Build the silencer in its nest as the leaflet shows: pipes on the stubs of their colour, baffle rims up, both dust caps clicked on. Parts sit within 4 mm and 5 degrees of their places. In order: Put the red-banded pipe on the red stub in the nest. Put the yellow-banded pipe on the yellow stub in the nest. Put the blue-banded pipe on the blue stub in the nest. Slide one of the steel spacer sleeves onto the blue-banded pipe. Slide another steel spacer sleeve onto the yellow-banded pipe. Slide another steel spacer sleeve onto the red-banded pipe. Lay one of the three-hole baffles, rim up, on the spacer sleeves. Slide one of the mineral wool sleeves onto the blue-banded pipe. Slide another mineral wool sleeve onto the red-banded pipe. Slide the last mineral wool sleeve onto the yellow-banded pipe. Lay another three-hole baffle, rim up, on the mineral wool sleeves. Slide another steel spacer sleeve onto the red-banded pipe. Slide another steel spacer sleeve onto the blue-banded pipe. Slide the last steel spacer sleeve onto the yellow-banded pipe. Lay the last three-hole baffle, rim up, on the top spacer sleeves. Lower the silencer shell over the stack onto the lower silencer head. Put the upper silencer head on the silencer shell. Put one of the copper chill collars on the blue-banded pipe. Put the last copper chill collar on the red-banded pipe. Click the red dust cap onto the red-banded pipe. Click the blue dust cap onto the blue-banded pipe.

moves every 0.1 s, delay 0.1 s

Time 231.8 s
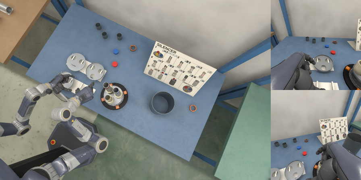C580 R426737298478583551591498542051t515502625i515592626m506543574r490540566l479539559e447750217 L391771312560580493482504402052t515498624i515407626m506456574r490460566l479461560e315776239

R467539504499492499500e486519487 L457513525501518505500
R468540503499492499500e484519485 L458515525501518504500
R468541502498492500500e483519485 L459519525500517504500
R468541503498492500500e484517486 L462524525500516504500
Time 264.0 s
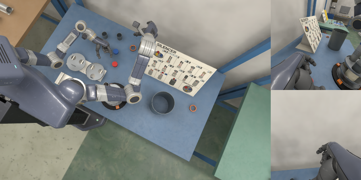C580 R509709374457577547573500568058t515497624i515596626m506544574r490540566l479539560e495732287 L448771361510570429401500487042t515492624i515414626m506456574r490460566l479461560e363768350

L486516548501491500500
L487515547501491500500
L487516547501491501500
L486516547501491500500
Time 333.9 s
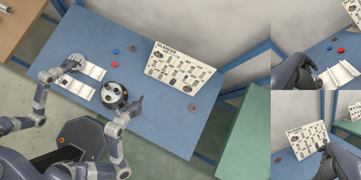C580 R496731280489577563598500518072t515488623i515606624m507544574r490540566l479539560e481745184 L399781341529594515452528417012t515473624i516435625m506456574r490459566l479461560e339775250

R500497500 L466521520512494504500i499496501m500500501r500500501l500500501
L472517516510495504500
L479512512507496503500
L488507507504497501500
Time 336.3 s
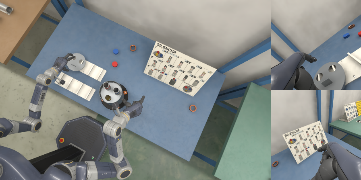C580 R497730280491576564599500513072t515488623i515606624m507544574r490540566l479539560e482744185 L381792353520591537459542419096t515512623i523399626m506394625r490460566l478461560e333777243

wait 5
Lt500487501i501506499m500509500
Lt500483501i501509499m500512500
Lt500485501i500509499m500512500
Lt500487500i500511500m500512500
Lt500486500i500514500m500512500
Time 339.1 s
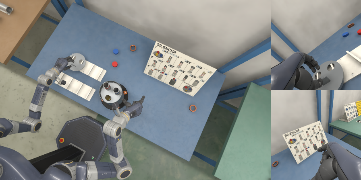C580 R497730280491576564599500513072t515488623i515606624m507544574r490540566l479539560e482744185 L381796353520590538459543419025t515473624i524433626m506433626r490460566l478461560e332777243

L499516499
L499513499
L499507499
hold
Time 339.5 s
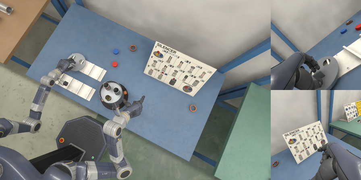C580 R497730280491576564599500513072t515488623i515606624m507544574r490540566l479539560e482744185 L381803354520590538459543420024t515472624i524433626m506433626r490460566l478461560e332777242

hold
L499502500
Lt500498501i500506500m500505500
Lt500497501m500506500
Lt500497500i500507499m500506499
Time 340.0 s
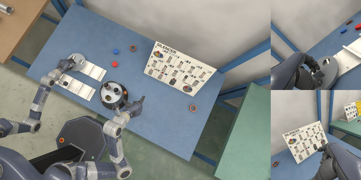C580 R497730280491576564599500513072t515488623i515606624m507544574r490540566l479539560e482744186 L381804353520590538459543419018t516469624i524436626m506436626r490460566l478461560e331777242

Lt499496500i500507499m500506499
Lt499496500i500506500m500505500
Lm500504500
Lt500496500i500505500m500505500
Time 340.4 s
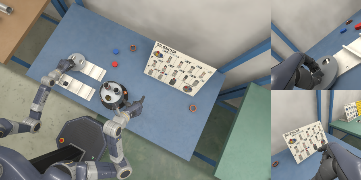C580 R497730280491576564599500513072t515488623i515606624m507544574r490540566l479539560e482744186 L381804354520591538459543419006t515464624i524444626m506443625r490460566l478461560e331777242

Lt500496500m500505500
Lt500497500i500501500m500500499
Lt502486495i498508497m500507496r500500499l501500499
Lt504471486i496516493m499514492r500500497l501500497
Lt506462477i494522489m498520488
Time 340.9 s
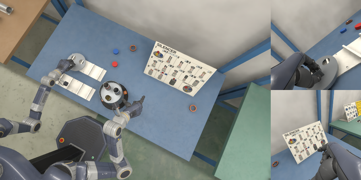C580 R497730280491576564599500513072t515488623i515606624m507544574r490540566l479539560e482744185 L381804353519591538459542419000t515461624i524445626m507445625r490460565l479461559e331777242

Lt505464478r500500497l501500497
Lt505464479i493522489m498520488r500500497l501499497
Li493522489
Lr500500497l500500498
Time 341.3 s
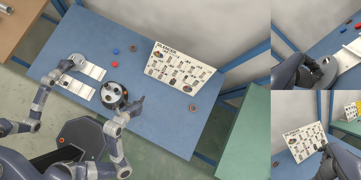C580 R497730280491576564599500513072t515488623i515606624m507544574r490540566l479539560e482744185 L381804353519591538459542419000t515459623i525446626m506446625r490460561l479460555e331777242

Ll500500498
Lr500499497l500500498
hold
L499498500l500499498
Lr499499499
L500498500
hold
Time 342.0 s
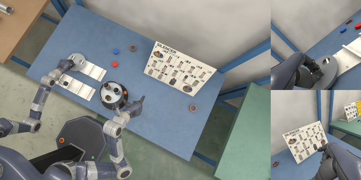C580 R497730280491576564599500513072t515488623i515606624m507544574r490540566l479539560e482744185 L381804354519591538459542419000t515459623i524447626m506446625r490459557l479459551e332777242

Lr500499499l500499500
hold
R503499495500502500500 L499491499
R511499487500506500500 L500479499
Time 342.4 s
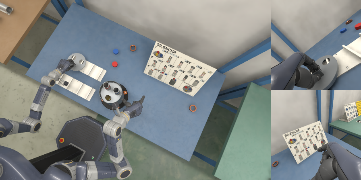C580 R498730280492577564599500513072t515488623i515606624m507544574r490540566l479539560e482744185 L381804354519591537459542419000t515459623i524447626m506446625r490458556l478458551e332777242

R520499479500510500500e500499489 L506469493
R526499474500513500500e499499487 L516463484
R529499471500515500500e498500488 L523461478
R528500472500515500500e498500489 L526462476
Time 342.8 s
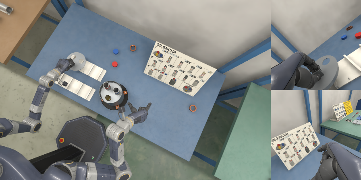C580 R508730271502577564600500497072t515488623i515606624m507544574r490540566l479539560e481744181 L386790349519591538459542419000t515459623i524447626m506446625r490458556l478458551e332777242

R523500477500512499500 L527463475
R517499483500509499500 L527463476
R510499489500506500500 L527463476
L527463475e520497508
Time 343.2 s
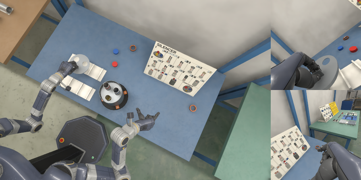C580 R518730261513576563598500480072t515488623i515606624m507544574r490540566l479539560e480744177 L399774338519591538459542419000t515459623i524447626m506446625r490458556l478458551e335776243

L527462475500501500500
L526463475
L526463475
L527463475
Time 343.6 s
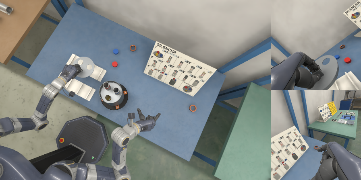C580 R519730261514577563598500479072t515488623i515606624m507544574r490540566l479539560e480745177 L411758327519591537458542419000t515459623i524447626m506446625r490458556l478458551e344774247

L527462475
L526463475
L527466474
L530469472
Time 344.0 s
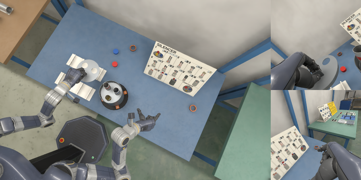C580 R519730261514577563598500479072t515488623i515606624m507544574r490540566l479539560e480744177 L423742316520591537458542419000t514459623i524447626m506446625r490458556l478458551e358769251

L533476470
L535485468
L536491466
L536494465501500500500
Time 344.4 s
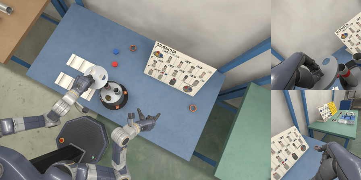C580 R519730261514577563598500479072t515488623i515606624m507544574r490540566l479539560e480744177 L439734303519591537458542419000t514459623i524447625m506446625r490458556l478458551e371761251

L535496467
L533498469
L524503476
L512510487
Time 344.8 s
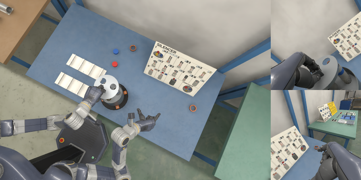C580 R519730261514577563598500479072t515488623i515606624m507544574r490540566l479539560e480744177 L455733289519591538458542420000t514459623i524447625m506446625r490458556l478458551e379755246

L503510496
L499504499
hold
hold
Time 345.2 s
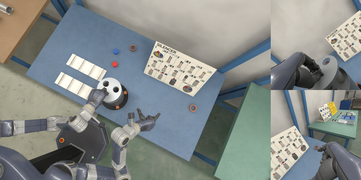C580 R519730261514577563598500479072t515488623i515606624m507544574r490540566l479539560e480744177 L457737287519591538458542420000t514459623i524447625m506446625r490458556l478458551e379755245

hold
hold
hold
L498499499
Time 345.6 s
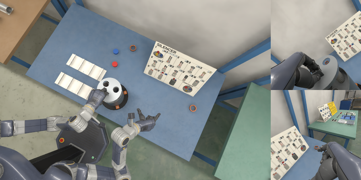C580 R519730261514577563598500479072t515488623i515606624m507544574r490540566l479539560e480744177 L457737287519591538458542420000t514459623i524447625m506446625r490458556l478458551e379755245

Lt507465479i494522488m499521487r500499499
hold
L498498499
hold
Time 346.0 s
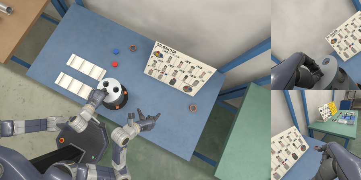C580 R519730261514577563598500479072t515488623i515606624m507544574r490540566l479539560e480744177 L457737287519591538458542420000t515459623i524447625m506446625r490457556l478458551e378756245

L498499499
L498503499500499500500
L498507499500497499500
L498509499500497499500
L498508499500497500500
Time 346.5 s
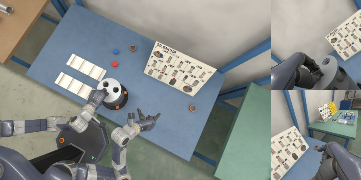C580 R519730261514577563598500479072t515488623i515606624m507544574r490540566l479539560e480744177 L457739286519591538460542419000t515459623i524447625m506446625r490457556l478458551e378756244

L497504499
hold
L498498499501500499500
hold
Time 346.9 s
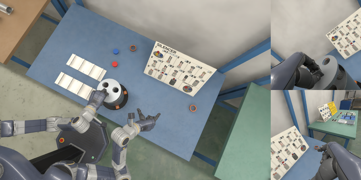C580 R519730261514577563598500479072t515488623i515606624m507544574r490540566l479539560e480744177 L456742286517591538462542417000t515459623i524447625m506446625r490457556l478458551e377757244

hold
L499500499
L500501499501501500500
L500504499
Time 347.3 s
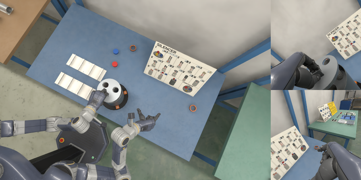C580 R519730261514577563598500479072t515488623i515606624m507544574r490540566l479539560e480744177 L457742286518591538462542418000t515459623i524447625m506446625r490457556l478458551e377757244

L498506500
hold
hold
L499498499
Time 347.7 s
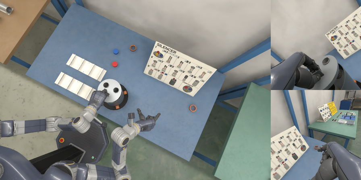C580 R519730261514577563598500479072t515488623i515606624m507544574r490540566l479539560e480744177 L457744286518590539461543418000t515459623i524447625m506446625r490457556l478458551e375759244

hold
hold
hold
L498508499
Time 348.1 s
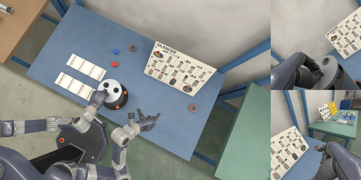C580 R519730261514577563598500479072t515488623i515606624m507544574r490540566l479539560e480744177 L457744286518590539461543418000t515459623i524447625m506446625r490457556l478458551e375758244

L498516499
L498517500
L498512500
L498508499t507465480
